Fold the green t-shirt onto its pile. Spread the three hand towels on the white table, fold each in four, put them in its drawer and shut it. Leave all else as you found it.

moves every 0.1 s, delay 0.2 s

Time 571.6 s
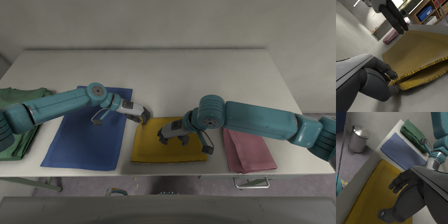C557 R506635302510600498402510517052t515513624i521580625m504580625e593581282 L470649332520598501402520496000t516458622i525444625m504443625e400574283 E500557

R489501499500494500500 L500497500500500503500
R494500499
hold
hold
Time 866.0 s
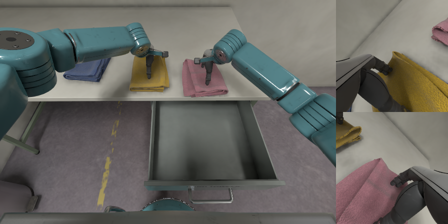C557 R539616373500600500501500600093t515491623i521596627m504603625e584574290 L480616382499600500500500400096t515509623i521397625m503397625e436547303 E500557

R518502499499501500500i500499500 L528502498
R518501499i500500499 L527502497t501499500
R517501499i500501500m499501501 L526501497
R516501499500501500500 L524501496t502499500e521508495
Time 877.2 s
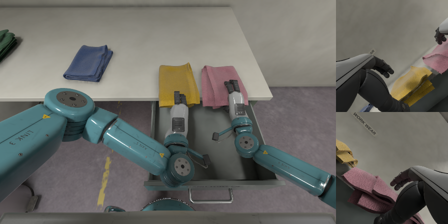C557 R558622348500555584500416555077t515499624i521592626m504591625e607593245 L509612323500567574499574433076t515499624i521408625m504407625e444574294 E500557

R500498494498500500500t500506500
R500497495t500505500i500495500m500495500
R500497497499500500500t500505500i500495500
R500497498499500500500t500505500i500495500m500495500
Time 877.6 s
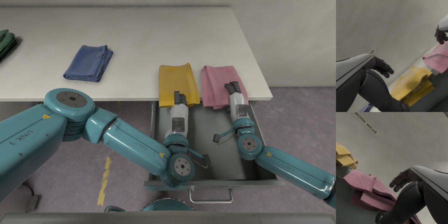C557 R558621345500557582500418557064t515506624i521586625m504585625e608592244 L509612323500567574499574433076t515499624i521408625m504407625e444574294 E500557

R500498498t500505500i500496500
R500498498t500505500i500495500m500496500e503496502
R500497498499500500500t500505500m500497500e503496502
Rt500502500i500498500m500499500
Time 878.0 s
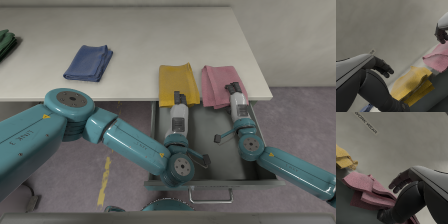C557 R558620344500558582500418558055t515511624i521581625m504580625e609591243 L509612323500567574499574433076t515499624i521408625m504407625e444574294 E500557

R500499499t501510499i500494499m500496499 L500500500
Rt500501500i500499500m500499500
Rt500507499i500495499m500497499
Rt500497500i500503500m500501500
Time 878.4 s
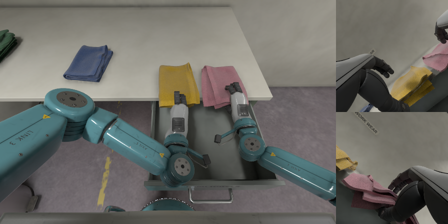C557 R558620343500559581500419559042t515518624i521575625m504576625e610590244 L509612323500567574499574433076t515499624i521408625m504407625e444574294 E500557

hold
hold
hold
hold
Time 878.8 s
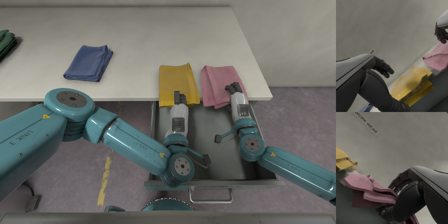C557 R558620343500559581500419559045t515517624i521577625m504577625e610590244 L509612323500567574499574433076t515499624i521408625m504407625e444574294 E500557

hold
Rt500501500
R500499500t500507500i500497500m500499500
R500499500499500500500t500502500i500499500
R500499500t500504500i500496500m500496500
R500499500t500503500i500496500
R500499499m500496500
R500499499499500500500t500503500i500496500m500496500
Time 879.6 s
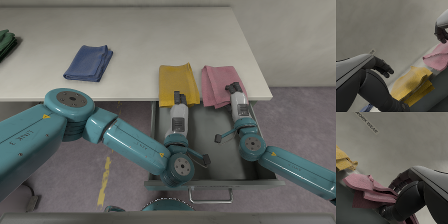C557 R558619343500559581500419559040t515520624i521575625m504575625e611590244 L509612323500567574499574433076t515499624i521408625m504407625e444574294 E500557

Rt500503500i500496500m500496500
R500499500m500496500
R500499500t500505500i500496500m500496500
R500499500t500503500i500496500m500496500
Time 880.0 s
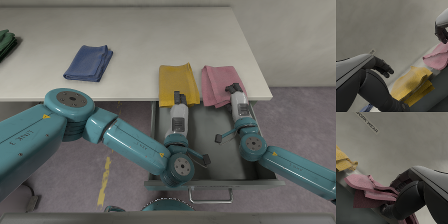C557 R558619343500560580500420560031t515524624i521570625m505570625e611590244 L509612323500567574499574433076t515499624i521408625m504407625e444574294 E500557

R500499500499500500500t500505500i500494500m500496500
R500499500i500496500m500496500
R500499500t500506500i500496500m500496500
R500499500t500503500i500496500m500496500
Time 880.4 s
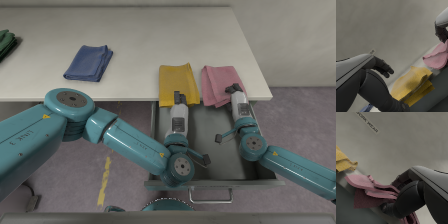C557 R558619343500560580500420560023t516528624i521565625m505565625e611589244 L509612323500567574499574433076t515499624i521408625m504407625e444574294 E500557

R500499500499500500500t500503500i500496500m500496500
R500499499t499504500i500496500m500496500
R500499499i500495500m500495500
Rt500505500i500495500m500495500
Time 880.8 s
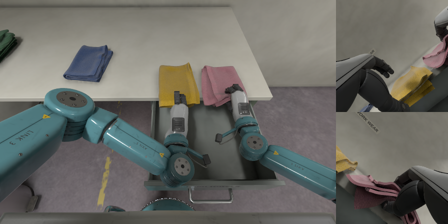C557 R558618343500561579500421561014t516531624i521561625m505561625e611589244 L509612323500567574499574433076t515499624i521408625m504407625e444574294 E500557

Rt500506500i500494500m500494500
R500500500i500493499m500493499
Rt500502499i500491499m500492499
Ri500491498m500492498
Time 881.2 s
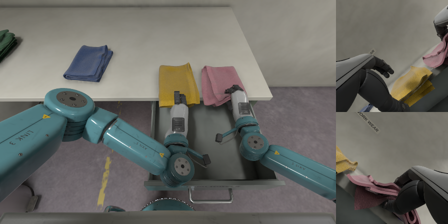C557 R558618343500561579500421561010t515533625i521558626m505558627e612589244 L509612323500567574499574433076t515499624i521408625m504407625e444574294 E500557

Rt501518495i499489496m500493497
Rt503532489i498484492m500491494
Rt505542482i497480489m501488493
Ri497478488
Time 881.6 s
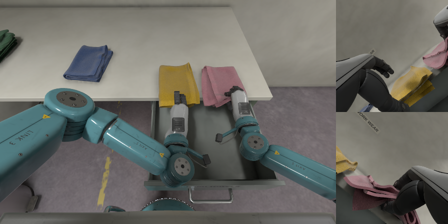C557 R558618343500561579500421561008t515529626i522551626m504553627e612589244 L509612323500567574499574433076t515499624i521408625m504407625e444574294 E500557

hold
hold
R500501496499500500500
R500502492498500500500
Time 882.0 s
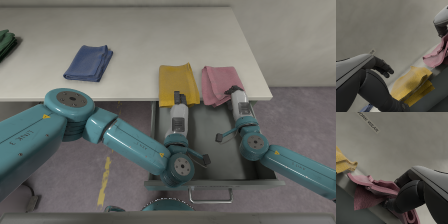C557 R558618343500561579500421561005t516534625i522554626m507555627e612589244 L509612323500567574499574433076t515499624i521408625m504407625e444574294 E500557

R500503488498500500500
R500503486498500500500
R500504486498500500500
R500503487497500500500
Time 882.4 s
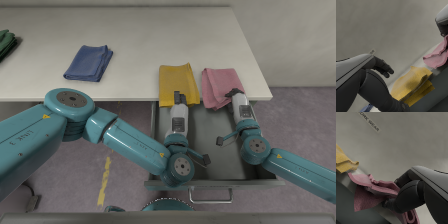C557 R558619339500563578500422563005t516534625i522554626m507555627e613588242 L509612323500567574499574433076t515499624i521408625m504407625e444574294 E500557

R500504487497500500500
R500505489496500500500
R500509490495500500500
R500510490494500500500
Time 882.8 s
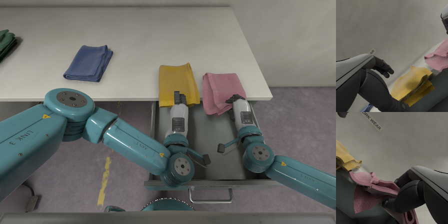C557 R558620333500566575500425566005t516534625i522554626m507555627e614587239 L509612323500567574499574433076t515499624i521408625m504407625e444574294 E500557

R500511490494500500500
R500511491494500500500e503497500
R500510493494500500500
R500507496494500500500
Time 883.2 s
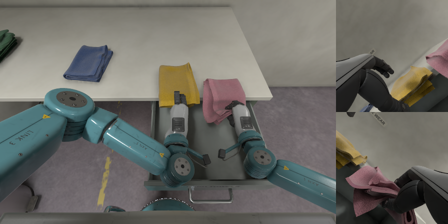C557 R558624329500572570500430572005t516534625i522553626m507555627e615587237 L509612323500567574499574433076t515499624i521408625m504407625e444574294 E500557

R499504497
hold
hold
hold
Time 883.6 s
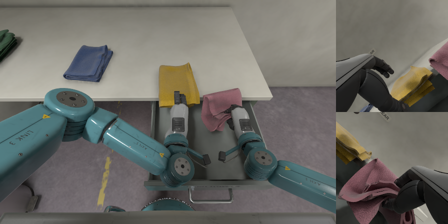C557 R558628327500577564500436577005t516534625i522553626m507555627e616586238 L509612323500567574499574433076t515499624i521408625m504407625e444574294 E500557

hold
hold
hold
hold
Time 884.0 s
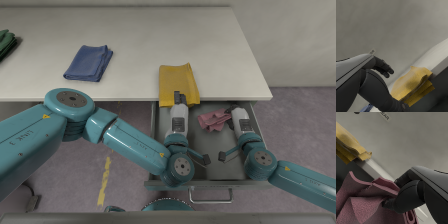C557 R557628327500577564500436577005t516534625i522553626m507555627e616586238 L509612323500567574499574433076t515499624i521408625m504407625e444574294 E500557

hold
hold
hold
hold
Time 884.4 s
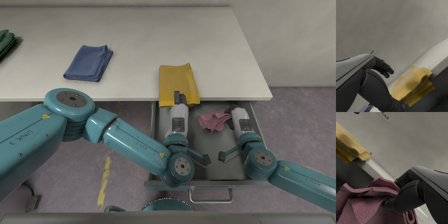C557 R557628327500577564500436577005t516534625i522553626m507555627e616586238 L509612323500567574499574433076t515499624i521408625m504407625e444574294 E500557

hold
hold
hold
hold
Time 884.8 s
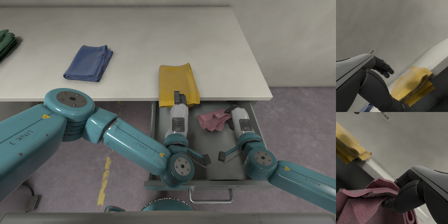C557 R557628327500577564500436577005t516534625i522553626m507555627e616586238 L509612323500567574499574433076t515499624i521408625m504407625e444574294 E500557

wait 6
R500495500498500500500
R500491500497500500500
R500487499497500500500
R500485498496500500500
R500483498496500500500
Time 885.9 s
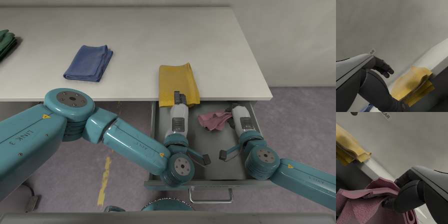C557 R557625327500578562500438578005t516534625i522553626m507555627e617585238 L509612323500567574499574433076t515499624i521408625m504407625e444574294 E500557

R500483499497500500500
R500483499497500500500m498487493
R500483499496500500500
R500483499496499500500
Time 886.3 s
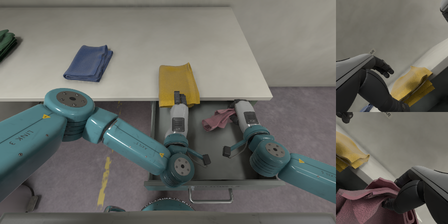C557 R557619326500581558501442581005t516534625i522553626m507555626e619582239 L509612323500567574499574433076t515499624i521408625m504407625e444574294 E500557

R500483500496500500500t504537483
R500483500496500500500e505490509
R500482500497500500500
R500483499497500500500
